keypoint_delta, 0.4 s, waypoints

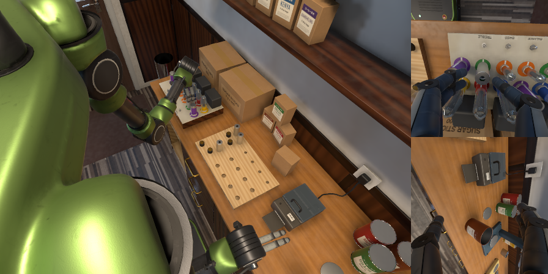R 177 789 136, 64 73 24, 69 -68 26, 126, tips 0 -75 146, 12 74 147, -12 74 147. L -112 846 894, 3 100 -5, -41 6 91, 45, tips 0 31 145, 12 -30 147, -12 -31 146. Base. Camera 996, -2 81 59, 100 2 0

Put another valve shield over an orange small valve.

R500500499500500501500500501i500500500m500500500 L565489416509499510487499489t500504500i500496500m500498500 B500500500
